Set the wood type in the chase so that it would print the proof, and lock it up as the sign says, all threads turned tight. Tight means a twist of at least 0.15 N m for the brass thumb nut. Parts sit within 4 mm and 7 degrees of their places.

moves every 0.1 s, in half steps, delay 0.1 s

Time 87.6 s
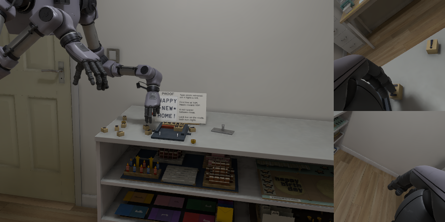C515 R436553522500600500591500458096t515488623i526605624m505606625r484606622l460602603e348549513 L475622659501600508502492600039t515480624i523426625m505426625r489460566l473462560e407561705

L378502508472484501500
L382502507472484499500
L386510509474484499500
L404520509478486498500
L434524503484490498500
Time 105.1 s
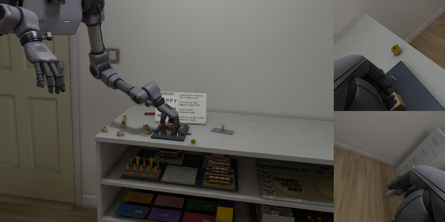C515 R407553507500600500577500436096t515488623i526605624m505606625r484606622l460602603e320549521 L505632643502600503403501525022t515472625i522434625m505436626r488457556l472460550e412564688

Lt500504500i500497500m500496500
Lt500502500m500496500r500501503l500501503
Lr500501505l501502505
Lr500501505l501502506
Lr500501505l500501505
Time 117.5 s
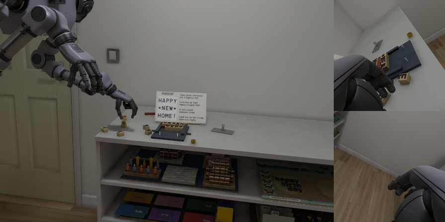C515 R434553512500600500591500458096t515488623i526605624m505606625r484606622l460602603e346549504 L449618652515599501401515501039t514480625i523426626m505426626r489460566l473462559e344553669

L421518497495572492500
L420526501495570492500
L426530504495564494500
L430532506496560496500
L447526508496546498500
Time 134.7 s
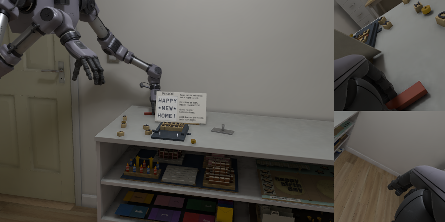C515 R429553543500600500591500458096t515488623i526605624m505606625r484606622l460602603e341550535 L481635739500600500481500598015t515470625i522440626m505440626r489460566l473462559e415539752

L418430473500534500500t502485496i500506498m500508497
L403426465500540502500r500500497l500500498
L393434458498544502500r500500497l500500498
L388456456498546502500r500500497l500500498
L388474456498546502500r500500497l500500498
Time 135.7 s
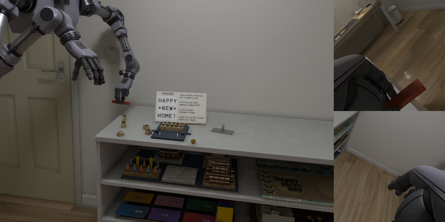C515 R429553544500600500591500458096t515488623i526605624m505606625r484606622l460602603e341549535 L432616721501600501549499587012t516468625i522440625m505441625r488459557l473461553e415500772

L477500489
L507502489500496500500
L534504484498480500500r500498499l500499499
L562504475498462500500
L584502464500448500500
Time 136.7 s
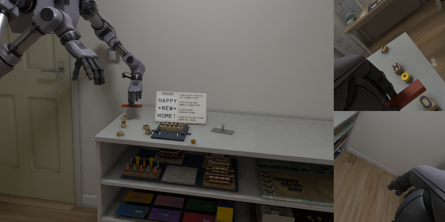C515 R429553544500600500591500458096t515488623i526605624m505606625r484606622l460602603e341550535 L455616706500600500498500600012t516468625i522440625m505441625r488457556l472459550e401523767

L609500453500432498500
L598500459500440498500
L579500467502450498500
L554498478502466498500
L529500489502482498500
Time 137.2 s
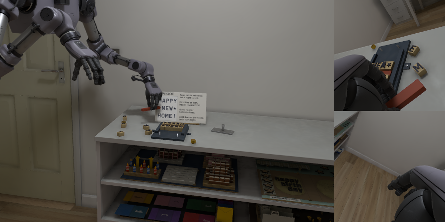C515 R429553543500600500591500458096t515488623i526605624m505606625r484606622l460602603e341550535 L481616695499600500445500583012t516468625i522440625m505441625r488457556l472459550e398548748

L512500497502492498500
hold
L500500500
hold
B501498500
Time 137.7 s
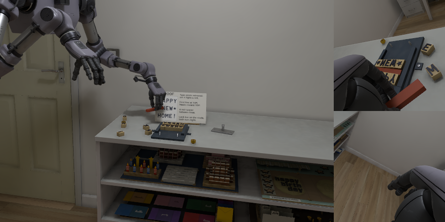C515 R429553544500600500591500458096t515488623i526605624m505606625r484606622l460602603e341549535 L485616693500600500438500578012t516468625i522440625m505441625r488457556l472459550e398551744

B505491500
B512481500
B518470500
B524461500
B528454500
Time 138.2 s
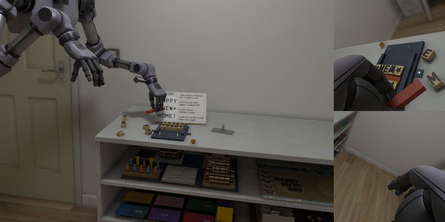C515 R430553535500600500591500458096t515488623i526605624m505606625r484606622l460602603e342550527 L486616685500600500438500578012t516468625i522440625m505441625r488457556l472459550e399551735

B532449501
B534445501
B535442500
B534443500
B533446500
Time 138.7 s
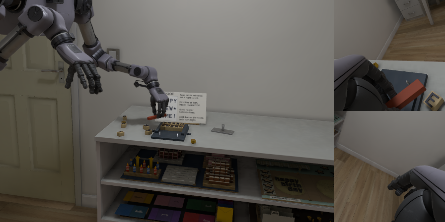C515 R434553504500600500591500458096t515488623i526605624m505606625r484606622l460602603e346549495 L489616653500600500438500578012t516468625i522440625m505441625r488457556l472459550e402551704

B530451501
B526457501
B520467500
B514477500
B508487500
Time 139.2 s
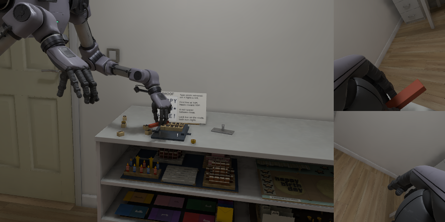C515 R437553475500600500591500458096t515488623i526605624m505606625r484606622l460602603e349549467 L492616625500600500438500578012t516468625i522440625m505441625r488457556l472459550e405551675

hold
hold
hold
hold
hold
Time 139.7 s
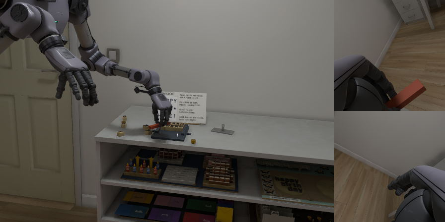C515 R437553472500600500591500458096t515488623i526605624m505606625r484606622l460602603e350549463 L493616622500600500438500578012t516468625i522440625m505441625r488457556l472459550e406551672

L502512504500492500500
L503522508500482500500
L505528511500464500500
L510526519502448498500
L511518525502434498500
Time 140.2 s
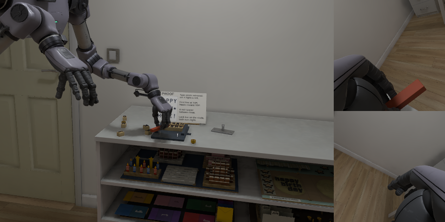C515 R437553472500600500591500458096t515488623i526605624m505606625r484606622l460602603e350549463 L494621624500600500424500565012t516468625i522440625m505441625r488457556l472459550e403554669

L513508527502428500500
L513502529502424500500
L515498528504420498500
L515498530504420498500
L517498530504418500500
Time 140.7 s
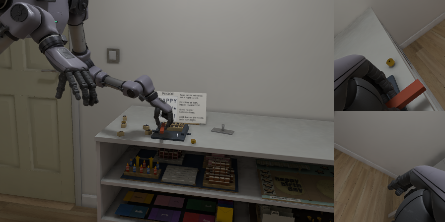C515 R437553472500600500591500458096t515488623i526605624m505606625r484606622l460602603e350549463 L497622631500600502400500504012t516468625i522440625m505441625r488457556l472459550e396560658

L517500530504420500500
L515500528504420500500
L515498528504422500500
L517498530502420502500
L517498530502422502500
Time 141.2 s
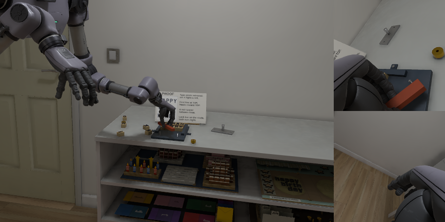C515 R437553472500600500591500458096t515488623i526605624m505606625r484606622l460602603e350550463 L501622639498600503422500438012t516468625i522440625m505441625r488457556l472459550e402565645

L515500530502420502500
L513510527502428502500
L513520523502440502500
L508524517502456502500
L505522509502472502500
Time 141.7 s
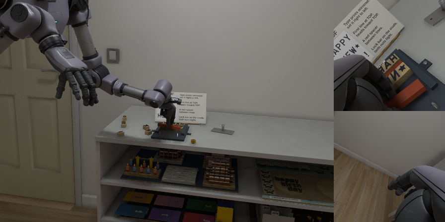C515 R437553472500600500591500458096t515488623i526605624m505606625r484606622l460602603e350550463 L505625646495600501473500404012t516468625i522440625m505441625r488457556l472459550e418565635

L501514506
L502504502
L500500502500500500500
hold
hold
L502504500501502506500
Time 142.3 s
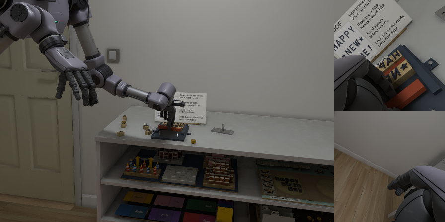C515 R437553472500600500591500458096t515488623i526605624m505606625r484606622l460602603e350549463 L505628647494600501482500402012t516468625i522440625m505441625r488457556l472459550e423565633

L504510502501502512500
L504514500501502512500
L502514500
L504510500
L506504499
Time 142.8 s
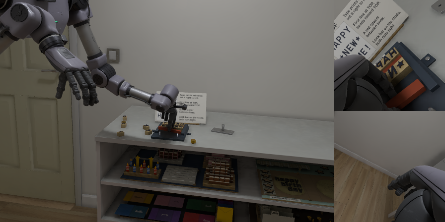C515 R437553472500600500591500458096t515488623i526605624m505606625r484606622l460602603e350549463 L505630647488599502481499402012t516468625i522440625m505441625r488457556l472459550e427564631

L504502500500500496500
L500504498499500492500
L498506500499500490500
L498506500499500490500
L498506500499500492500
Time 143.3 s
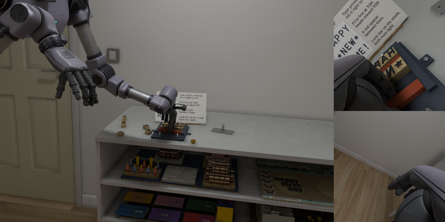C515 R437553472500600500591500458096t515488623i526605624m505606625r484606622l460602603e350549463 L506632647492600502481500402012t515468625i522440625m505441626r488457556l472459550e425564631

L498506500t502490497i500506498m500505498
L498504500500500498500t500497499i500502499m500502499
Lt499500500i500499500m500499500
Lt499500500
Lt500501500i500499500m500499500
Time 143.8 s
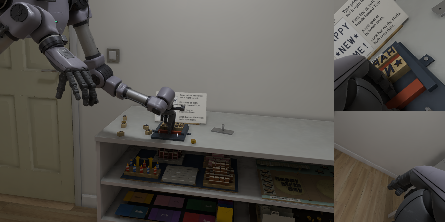C515 R437553472500600500591500458096t515488623i526605624m505606625r484606622l460602603e350549463 L505633647496600501481500402014t515469625i522439625m505440626r488457556l472459550e423565632

Li500499500m500499500
Lt501503500i500497500m500497500
Lt500505499i500495500m500495499r500501503l500501502
Lt500503499r500503506l501502505
Lr500503506l501502506
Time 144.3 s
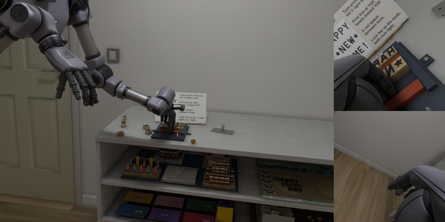C515 R437553472500600500591500458096t515488623i526605624m505606625r484606622l460602603e350549463 L505633647496600501481500402023t515473624i522435625m505435625r488458557l472460552e423565632

Lt500499500r500502506l500502505
Lr500500504l500501504
Lm500499501r500500503
Lm500498501r500500502
Ll500500501
L500500500502500498500
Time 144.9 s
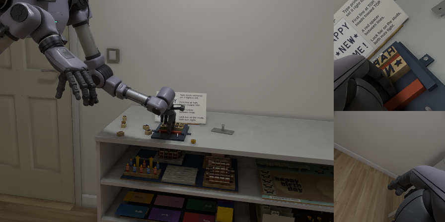C515 R437553472500600500591500458096t515488623i526605624m505606625r484606622l460602603e350549463 L505633647496600501481500402024t515473624i522433625m505434625r489460566l473463559e423565632

L498494496517498492500
L497490490535498486500
L496490486545498485500
L498490486549500487500t500502500i500498500m500498500
L499494492541500491500t500506500i500495500m500495500
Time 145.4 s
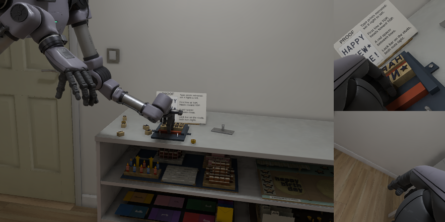C515 R437553472500600500591500458096t515488623i526605624m505606625r484606622l460602603e350550463 L505630646505596526483526405025t515473624i522433625m505433626r489460566l473463560e422566625

L500498498530502495500t500509500i501492500m500492500
L503500512t500508500i501493500m500493500
L504502522504500500500
L506500532i500498500
L504500534
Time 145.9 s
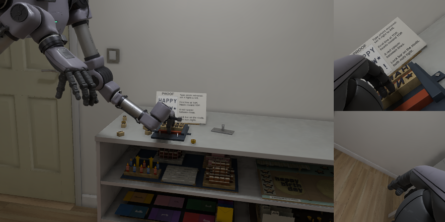C515 R437553472500600500591500458096t515488623i526605624m505606625r484606622l460602603e350549463 L506630649508590543484543411043t515482624i523424625m505424626r489460566l473463560e425565620

L504500534
L506500532
L505500524
L504500516
L501500508
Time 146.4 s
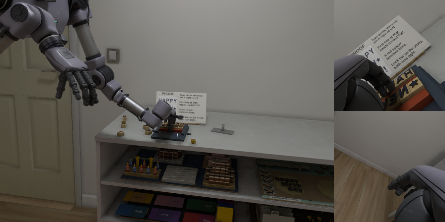C515 R437553472500600500591500458096t515488623i526605624m505606625r484606622l460602603e350549463 L507630656508590543484543411044t515483624i523424625m505424626r489460566l473463560e425565625

L501500506t499500500
hold
hold
L500500500
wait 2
L500494496
L499488494t500499501
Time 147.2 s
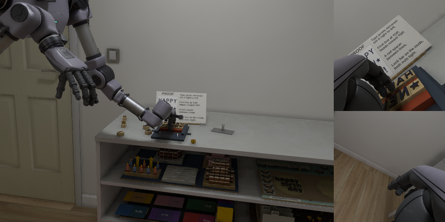C515 R437553472500600500591500458096t515488623i526605624m505606625r484606622l460602603e350549463 L507630657508590543484543411045t515483624i523424625m505424626r489460566l473463560e426565625

L498480496
L496474498t501498500i500502500m500503500
L488472503i500501500m500501499
L475474509498500500500t501493499i500503500m500503499r500500499l500500499
L448484518496498500500t500498500i500501500m500502500r500500501l500499500
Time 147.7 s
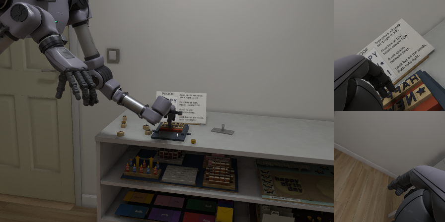C515 R437553472500600500591500458096t515488623i526605624m505606625r484606622l460602603e350549463 L506624656508590542484543411041t515481625i523425625m505425625r489460566l473463560e422566627

L422494525492496501500t500498500i500501500m500501500r500500501l500499500
L401500529490496501500t500494499i500504500m500503500r500500499l500500499
L389500532488498503500t499500500i500501500m500501500r500500499l500501500
L383500535488496503500
L379500536488496503500i500499500r500500501l500500501
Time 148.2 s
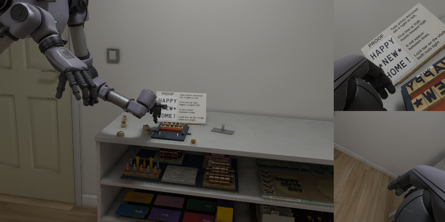C515 R437553472500600500591500458096t515488623i526605624m505606625r484606622l460602603e350549463 L485622662506593536485536408032t515475624i523429625m505429625r489460565l473462559e401567641

L381500535488496501500t500502500
L383502535488496501500
L397508532490496503500
L408518526490496503500
L434522519492498501500
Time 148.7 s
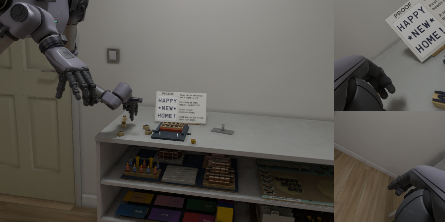C515 R437553472500600500591500458096t515488623i526605624m505606625r484606622l460602603e350549463 L455623671504597526488526404036t515479624i523428625m505428625r489460566l473462560e375557657

L459520513
L484512504
L496506500
hold
hold
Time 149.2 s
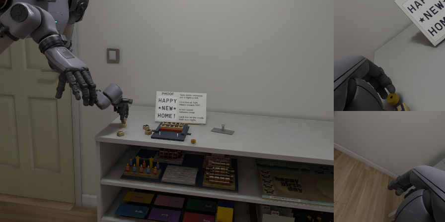C515 R437553472500600500591500458096t515488623i526605624m505606625r484606622l460602603e350549463 L445627674503597522489523403036t515479624i523428625m505428625r489460566l473462560e368553660

L500504500
L500508500500500502500
L500516500
L500522498
L500526498
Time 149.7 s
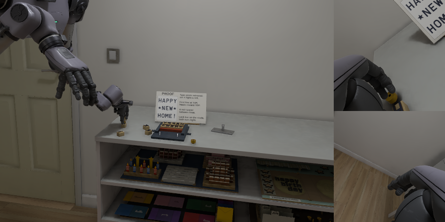C515 R437553472500600500591500458096t515488623i526605624m505606625r484606622l460602603e350549463 L445629674502597523488523403036t515479624i523428625m505428625r489460566l473462560e369554659

L500524500t500498500i500502500m500501500
L500520502t500495500i500505500m500505500
L498512500
L500506500t500496500i500505500m500505500
L500502500t500499500i500501500m500501500
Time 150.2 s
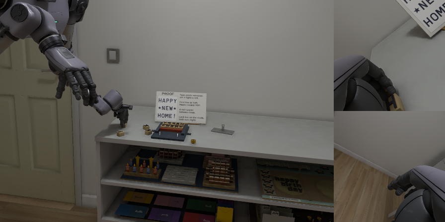C515 R437553472500600500591500458096t515488623i526605624m505606625r484606622l460602603e350549463 L444634674502597523488523403029t515476624i522431626m505432625r489460566l473462560e370556657

Lt501494499i500502499m500502499r500500498l500500499
Lt501491498i500503499m500503499r500500497l500500497
L502500500i500504499r500500497
L511494495t501491498i500505499m500504499r500500497l500500497
L527486489r500500497
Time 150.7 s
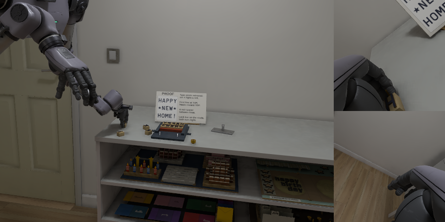C515 R437553472500600500591500458096t515488623i526605624m505606625r484606622l460602603e350549463 L445634674502597523488523403027t515474624i522432625m505432625r489460563l473462557e370556657

L552474480498502500500r500500497l500500498
L575464472r500500497l500500498
L599456463500504500500
L608458458r500499497l500499498
L614468455502504500500
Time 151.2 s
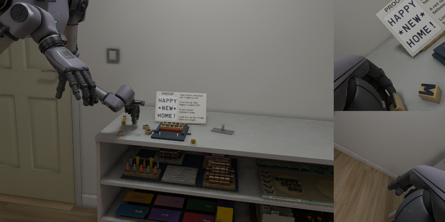C515 R437553472500600500591500458096t515488623i526605624m505606625r484606622l460602603e350549463 L463626667503598522486522403027t515474624i522432625m505432625r489460559l473462554e380560654

L616482455500504500500
L616492453500504500500r500499499l500499498
L610498456500504500500
L612500455500504500500
L612502455500504500500
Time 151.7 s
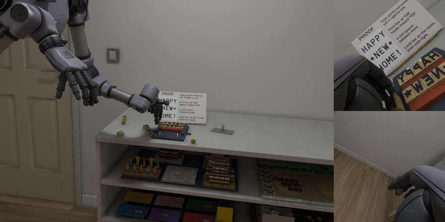C515 R437553472500600500591500458096t515488623i526605624m505606625r484606622l460602603e350550463 L493623655503598522483522404027t515474624i522432625m505432625r488458556l472461551e405567639

L600510461500504500500r500499499l500499500
L585518466500504498500
L562524475
L536522484500502498500
L515516492
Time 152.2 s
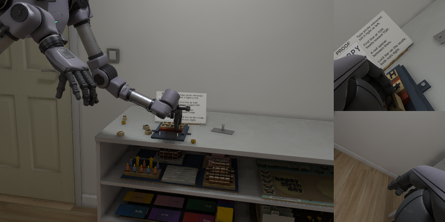C515 R437553472500600500591500458096t515488623i526605624m505606625r484606622l460602603e350550463 L515626646503597522481522404027t515474624i522432625m505432625r488457555l472460551e429564624

hold
L500500502500500500500
hold
L500500500
L500504500498500502500
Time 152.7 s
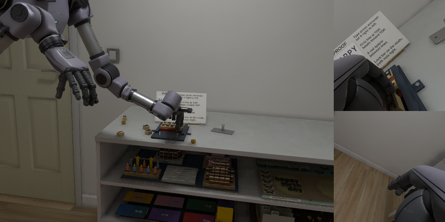C515 R437553472500600500591500458096t515488623i526605624m505606625r484606622l460602603e350549463 L516628646504597522480522405027t515474624i522432625m505432625r488457555l472460551e432563622

L500506502495500507500
L502510502
L502514502
L502514502
L504506504
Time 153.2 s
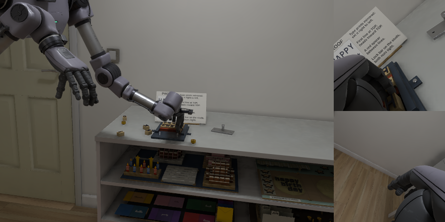C515 R437553472500600500591500458096t515488623i526605624m505606625r484606622l460602603e350549463 L516630646501598520480519404027t515474624i522432625m505432625r488457555l472460551e434562622

L507502505
Lt500494499i500503500
L502502502t500498500i500501500m500501500
Lt500501500i500499500m500499500
hold
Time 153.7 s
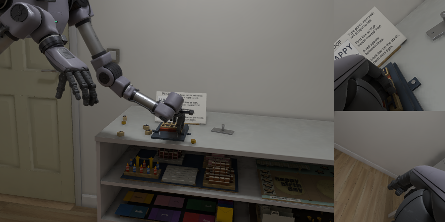C515 R437553472500600500591500458096t515488623i526605624m505606625r484606622l460602603e350549463 L517631647501598520480520404028t515476625i522432625m505432625r488457555l472460551e435561622

Li500498500m500498500
Lt501500500i500498500
Lt500502500i500496500m500497500
Lm500496500
Li500497500
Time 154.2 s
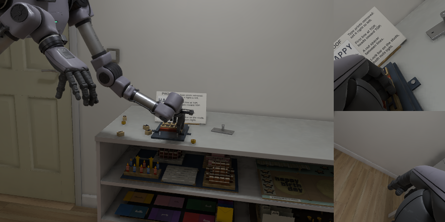C515 R437553472500600500591500458096t515488623i526605624m505606625r484606622l460602603e350549463 L517631647501598520480520404033t515477625i523429625m505430625r488457555l472460551e435561622

Li500498500
Lm500500501
Lm500501500
Li500501500
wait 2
L500498498i500501500
L500496498
L500488496m500499500r500501503l500501503
L498478496r500503506l501502505
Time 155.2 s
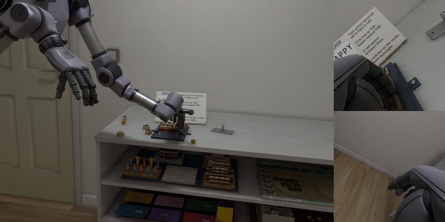C515 R437553472500600500591500458096t515488623i526605624m505606625r484606622l460602603e350549463 L517630646501598520480519404035t515478624i523428625m505428625r488457555l472460551e435561622

L490472503500498500500r500502508l501502506
L478474517500496500500t500502500i500498500m500498500
L460476535500494500500r500500504l500501503
L441478549502492500500i500498500l500500502
L424486561502490500500r500500502
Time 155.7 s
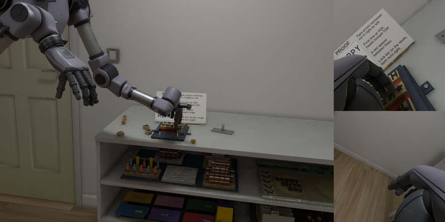C515 R437553472500600500591500458096t515488623i526605624m505606625r484606622l460602603e350549463 L513624649501598520482519404038t515480624i523427625m505426625r489460564l473462558e429563627

L413494570502490500500
L411500572500490500500
L412500574500488500500
L413500572502488500500
L410500574502488500500
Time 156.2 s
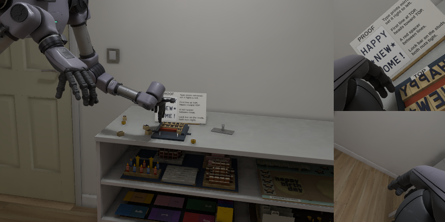C515 R437553472500600500591500458096t515488623i526605624m505606625r484606622l460602603e350549463 L491622667500598520491520402039t515480624i523426625m505426625r489460566l473462559e410564647

L411500572500488500500
L411500572500488500500
L413500570502488500500
L411500572502488500500
L413500572502490500500
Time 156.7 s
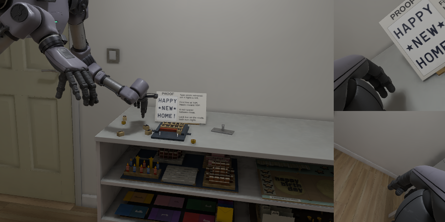C515 R437553472500600500591500458096t515488623i526605624m505606625r484606622l460602603e350549463 L467622686498598521502521402039t515480624i523426625m505426625r489460566l473462559e393553669

L413502572500490500500
L419508565500490500500
L434516556502490500500
L454522537
L468520524500496500500
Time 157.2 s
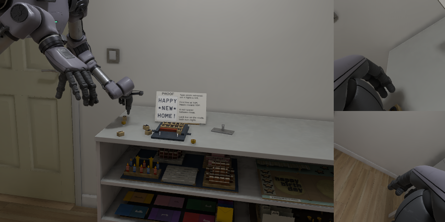C515 R437553472500600500591500458096t515488623i526605624m505606625r484606622l460602603e350549463 L446624704497597522511522403039t515480624i523426625m505426625r489460566l473462559e384538685

L487512511
hold
hold
L500500498
hold
L500504498
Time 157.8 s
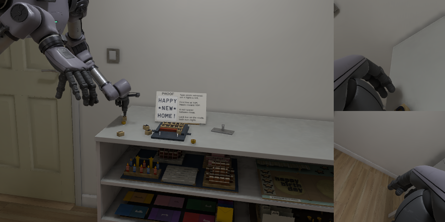C515 R437553472500600500591500458096t515488623i526605624m505606625r484606622l460602603e350549463 L442627707497597522513522403039t515480624i523426625m505426625r489460566l473462559e382537685

L500508498
L498516498
L500522498
L500526498
L500526500t500498500i500501500m500502500
